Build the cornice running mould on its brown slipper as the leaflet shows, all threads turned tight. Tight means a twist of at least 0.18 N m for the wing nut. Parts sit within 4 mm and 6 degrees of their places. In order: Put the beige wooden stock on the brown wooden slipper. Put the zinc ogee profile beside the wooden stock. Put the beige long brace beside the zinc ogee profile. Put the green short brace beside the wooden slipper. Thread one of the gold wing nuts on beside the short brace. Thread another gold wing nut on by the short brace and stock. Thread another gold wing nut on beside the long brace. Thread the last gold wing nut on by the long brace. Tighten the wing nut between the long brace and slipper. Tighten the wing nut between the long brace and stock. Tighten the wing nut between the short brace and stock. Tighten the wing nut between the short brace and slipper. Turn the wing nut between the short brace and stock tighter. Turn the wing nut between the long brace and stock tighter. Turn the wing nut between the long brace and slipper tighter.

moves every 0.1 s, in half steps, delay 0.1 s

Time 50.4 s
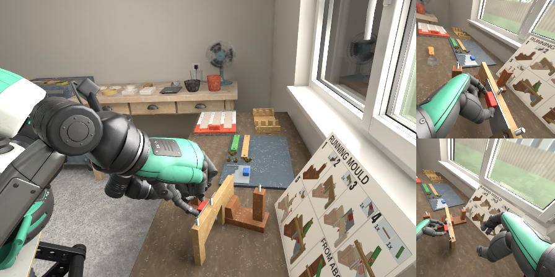C523 R488557343500593537593487534036t515521624i524572625m506572626r490541566l478539560e418571275 L490609397573560468460499408021t515479624i515430625m506455563r490457556l478459551e419577469

hold
Lt503477494
Lt502482496i502517495
Lt501494499i501506499
Lt500501500i500499500
Lt500501500i500499500
Lt500502500i500498500
Lt500502500i500498500
Lt500505500i500494500m500500502r500501501l500501501
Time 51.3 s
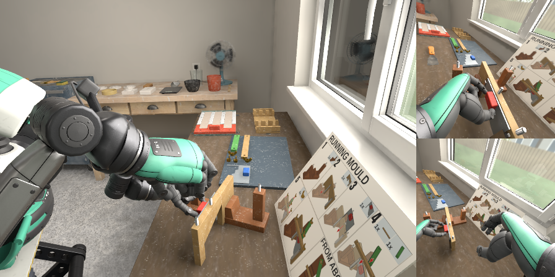C523 R488557343500593537593487534036t515521624i524572625m506572626r490541566l478539560e418571275 L490609397573560468460499408026t515482625i515428625m506455563r490457556l478459551e419578469

Lt500507500i500491500m500501505r500501502
Lt500505500i500493500m500502507r500502506l500501504
Lm500501507r500501504l501501503
Lm500500506r500503504l501501506
Lr500501505l501500503
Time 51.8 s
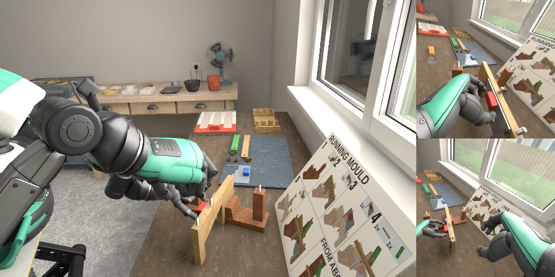C523 R488557343500593537593487534036t515521624i524572625m506572626r490541566l478539560e418571275 L490609397573560468460499408035t515488625i515419625m506457571r490459561l478460554e419578469

L500498500m500500502l500500503
L494488504m500500501r500499503
L489472506l500500502
L489454504r500500501l501500501
L496440500t500499500
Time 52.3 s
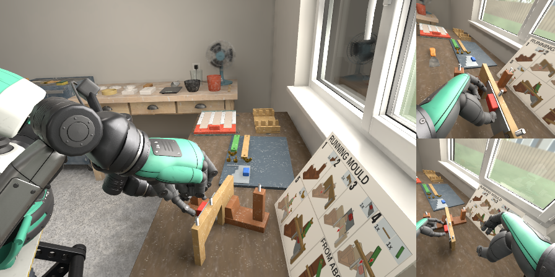C523 R488557343500593537593487534036t515521624i524572625m506572626r490541566l478539560e418571275 L488606398573560468460499408036t515488625i515419625m506457574r490460566l478460559e419577470

L497430501l501501501
L497428501
L496438500e498470499
L494454499e498474499
L496476500
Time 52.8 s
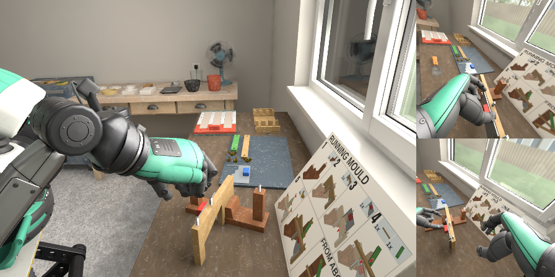C523 R488557343500593537593487534036t515521624i524572625m506572626r490541566l478539560e418571275 L487589398573560468460499408035t515488625i515419625m506456574r490460566l479461560e419570470

L498492499
hold
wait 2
B504500496
B510501488
B517502479
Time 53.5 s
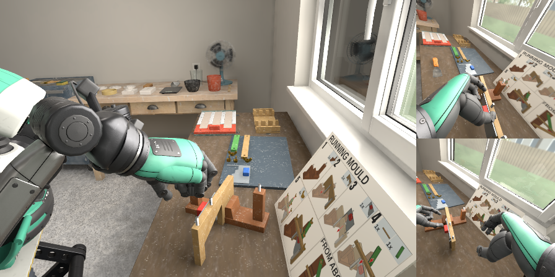C523 R488557342500593537593487534036t515521624i524572625m506572626r490541566l478539560e418571275 L487587398573560467460499408035t515488625i515419625m506456574r490460566l479461560e419569470

B524503471
B530504465
B534504460
B536504457
B538504455
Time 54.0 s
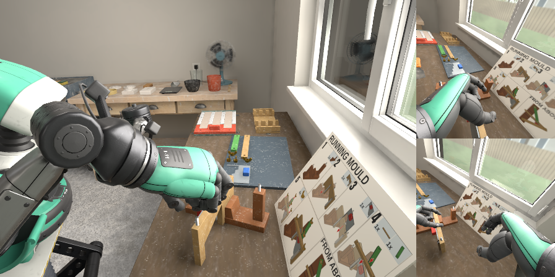C523 R495557334504593536596487523036t515521624i524572625m506572626r490541566l478539560e417571274 L500587389569560460450499413035t515488625i515419625m506456574r490460566l479461560e440569468

B538504455
B536504457
B532503462
B527503468
B521503475
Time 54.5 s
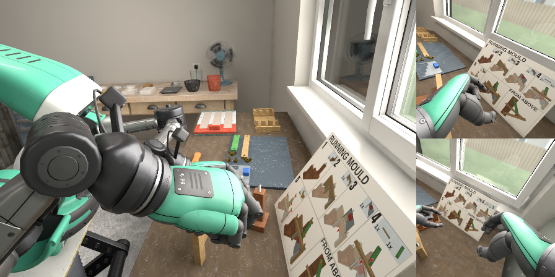C523 R503557319510593535599487507036t515521624i524572625m506572626r490541566l478539560e416571273 L517587372561560449436498423035t515488625i515419625m506456574r490460566l479461560e473569460

B514502482
B507501491
hold
hold
hold
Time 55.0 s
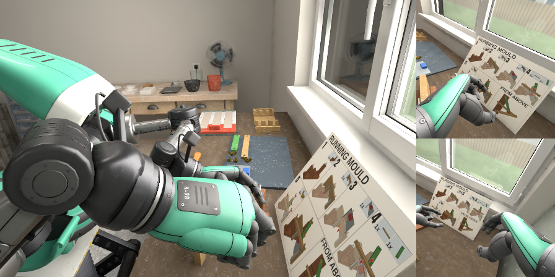C523 R504557314512593535599487502036t515521624i524572625m506572626r490541566l478539560e415571273 L520587367559560446433499426035t515488625i515419625m506456574r490460566l479461560e479569457

hold
hold
hold
hold
hold
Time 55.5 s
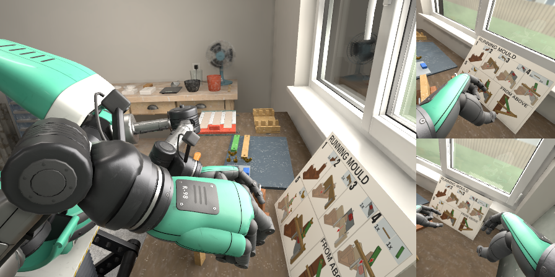C523 R504557314512593535599487502036t515521624i524572625m506572626r490541566l478539560e415571273 L521587367559560446433499426035t515488625i515419625m506456574r490460566l479461560e479569458

Lt500502500i500497501m500500503
Lt500508501i502490501m499498518
Lt500517500i505483500m498478540
Lt500521498i506484499m499455544
Lt500516498i506486498m501446532
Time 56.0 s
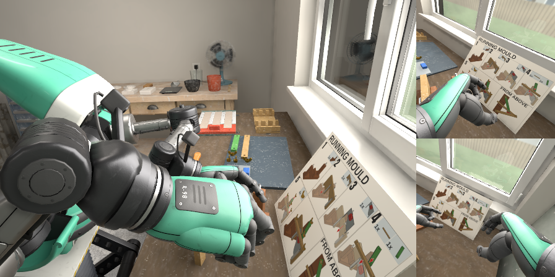C523 R504557314512593535599487502036t515521624i524572625m506572626r490541566l478539560e415571273 L520587367559560446433499426050t515496625i517409627m505454595r490460566l479461560e479569458

Li504492498m502461512
Lm501477501
hold
hold
hold
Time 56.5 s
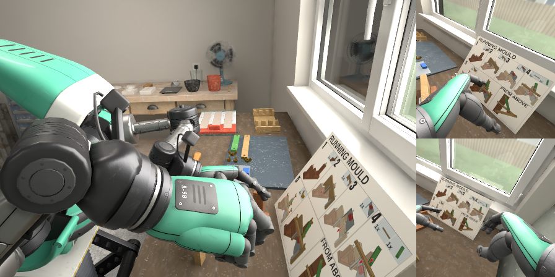C523 R504557314512593535599487502036t515521624i524572625m506572626r490541566l478539560e415571273 L520587367559560446433499426096t515512623i523398626m506395625r490460566l479461560e479569458

hold
hold
L502502523506504501500t500492501i500501499m500505500
L506506549513506501500t500486501i500507499m500511500
L509510575517510501500t500485501i501508499m500513500
L511512591521512503500t500487500m500513500e484494592
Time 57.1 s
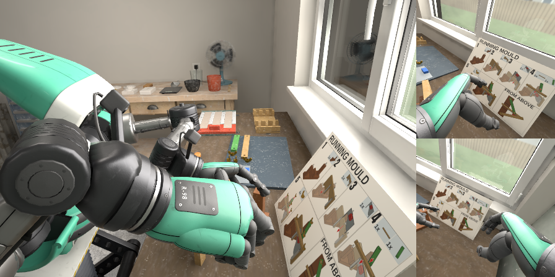C523 R504557314512593535599487502036t515521624i524572625m506572626r490541566l478539560e415571273 L522588376556565448430504429079t515499624i523407626m506404625r490460566l479461560e478569467

L512514603522514504500t500487500i500507499m500513500e473490600
L513514605522514504500t500486500i500512500m500512500e465494605
L512514607522514504500t500488500i500513500m500512500e456502605
L512514607522514504500t500496500i500513500m500510500e448504597
L513514605522514506500t500498500i500505500m500505500e441502594
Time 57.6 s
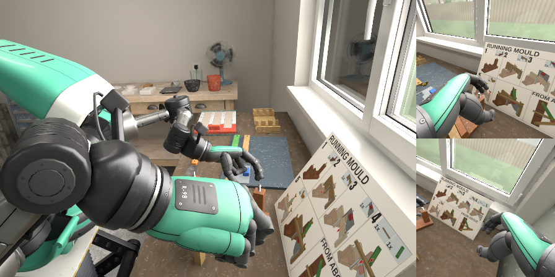C523 R504557314512593535599487502036t515521624i524572625m506572626r490541566l478539560e415571273 L524592402549575455422514439047t515482624i524420625m506421625r490460566l479461560e471568489

L513516605522516506500t500498500i500504500m500504500e435506589
L513516605520516505500t501493499i500502500r500500499l500500499e429508582
L513514605520516505500t500499500r500499500l500499500e424506573
L513512605519516507500t500496500i500502500m500502500
L512516607519514507500t500502500i500500501m501500500
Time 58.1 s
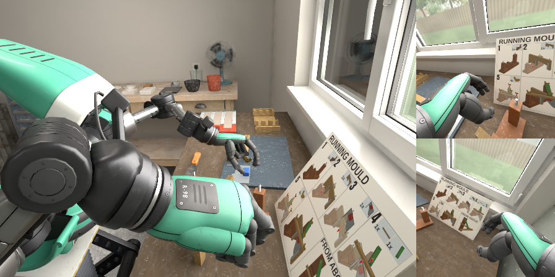C523 R504557314512593535599487502036t515521624i524572625m506572626r490541566l478539560e415571273 L528597430539585464413521454037t515479624i524426625m506426625r490460566l479461559e453570511

L512518607517514506500i500499500
L513516605517516506500t500502500m500499500r500501500l500501500
L514514603517518506500
L513514605516516508500
L513516605516516508500i500501500
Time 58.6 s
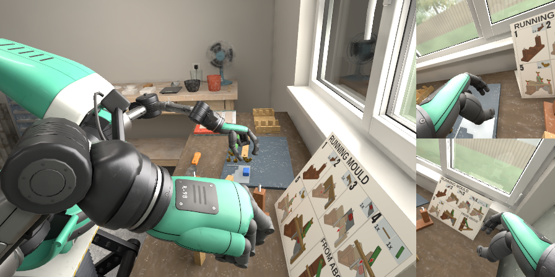C523 R504557314512593535599487502036t515521624i524572625m506572626r490541566l478539560e415571273 L531602458530592474407522471039t515480624i524426625m506426625r490460566l478461560e434573523

L513518605516518508500
L515518606516518508500
L515516606515516507500
L513516605514516509500
L511518604514518509500
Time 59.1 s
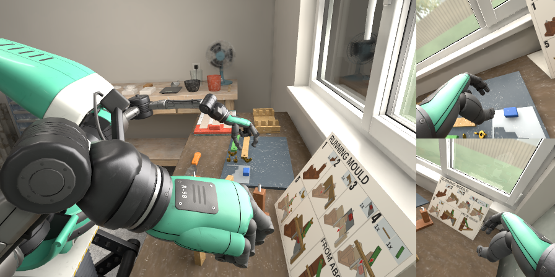C523 R504557314512593535599487502036t515521624i524572625m506572626r490541566l478539560e415571273 L535607489518597484402517490039t515480624i524427625m506426625r490460566l478461560e424574527

L513516605514518509500
L513518605514516509500
L513520605514518509500e517496497
L513518605514518509500e525492494
L515516602514516509500
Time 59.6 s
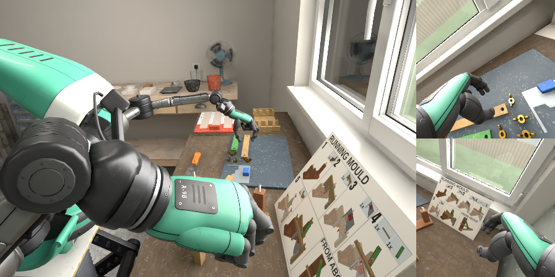C523 R504557314512593535599487502036t515521624i524572625m506572626r490541566l478539560e415571273 L538612515509599492401509506039t515480624i524427625m506426625r490460566l478461560e425574527

L513520596511516510500
L509520579509514509500
L506516558508510506500
L503508532
hold
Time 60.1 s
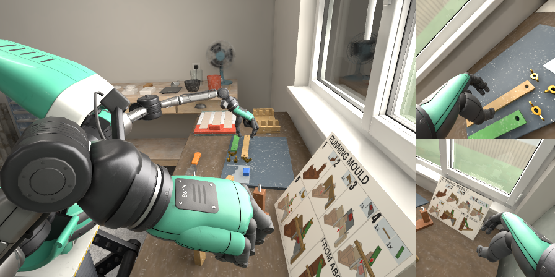C523 R504557315512593535599487502036t515521624i524572625m506572626r490541566l478539560e415571273 L540617536501600499402501518039t515480624i524427625m506426625r490460566l478461560e435574523

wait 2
L500500500
hold
L502500501
L504500502
L502500501
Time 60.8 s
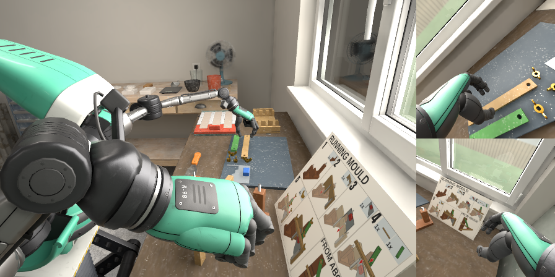C523 R504557314512593535599487502036t515521624i524572625m506572626r490541566l478539560e415571273 L541617536501600500402501518039t515480624i524427625m506426625r490460566l478461560e436574523

hold
hold
L497520501
L497538501
L498548499500502500500
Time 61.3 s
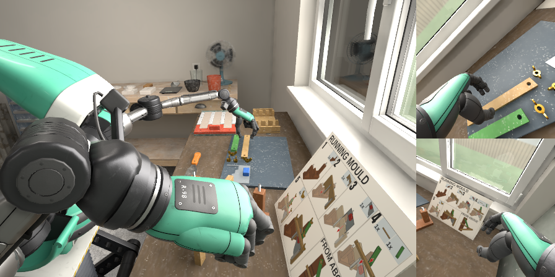C523 R504557314512593535599487502036t515521624i524572625m506572626r490541566l478539560e415571273 L541619536501600500402501518039t515480624i524427625m506426625r490460566l478461560e436575523

L500546500
L500542500
L500534500
L498520499
hold
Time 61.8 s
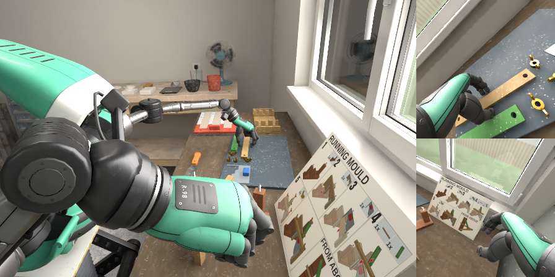C523 R504557314512593535599487502036t515521624i524572625m506572626r490541566l478539560e415571273 L541630536501600500402501519039t515480624i524427625m506426625r490460566l478461560e436578523

hold
Lt500498500i500502500m500502500
Lt500496500i500504500m500504500
Li500504500m500504500
Li500504500m500504500
Lt500496500i500504500m500504500
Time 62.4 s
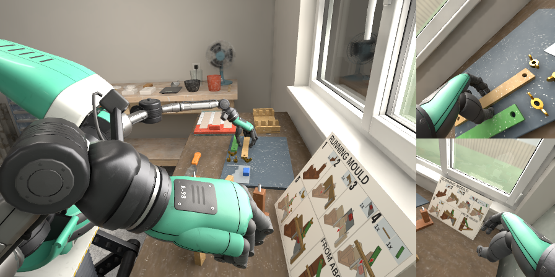C523 R504557314512593535599487502036t515521624i524572625m506572626r490541566l478539560e415571273 L540630536501600500402501519033t515478624i524431625m506431625r490460566l478461560e436578523

Lt500495500i500504500m500504500
Li500505500m500504500
Lt501494500i500505500m500504500
Lt501494500i500505500m500504500
Lt501498500i499500500m500504500
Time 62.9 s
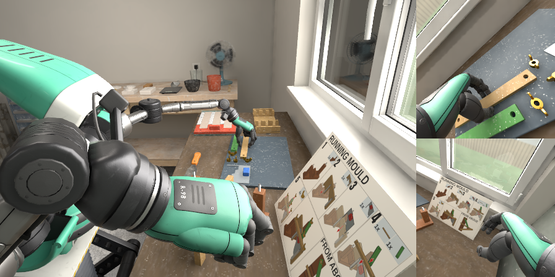C523 R504557314512593535599487502036t515521624i524572625m506572626r490541566l478539560e415571273 L540630536501600500402501519026t515477625i524436626m506436625r490460566l478461560e436578523

Lt501494499i500502500m500501500
Lt501486497i499506498m500504498r500499498l501499498
Lt502478494i499509497m500507496r500500497
Lt502476493i498510496m500508496r500500497l501500497
Lm500508497r500500497l501500497
Li499510497r500500497
L502504501m499509497r500500497l500500498
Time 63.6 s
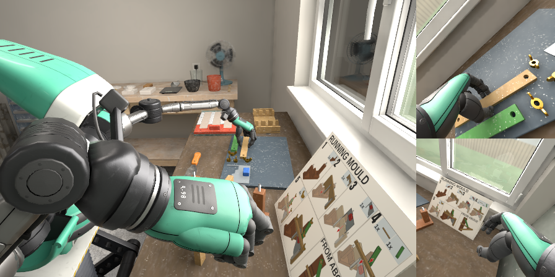C523 R504557314512593535599487502036t515521624i524572625m506572626r490541566l478539560e415571273 L540630536501600500402501519023t515475624i523438625m507437625r490460563l479461556e436578523

L502494501r500500497l500500498
L502480501
L500456500t502479494r500499497l500499498
L498440499
L498436499e504478500
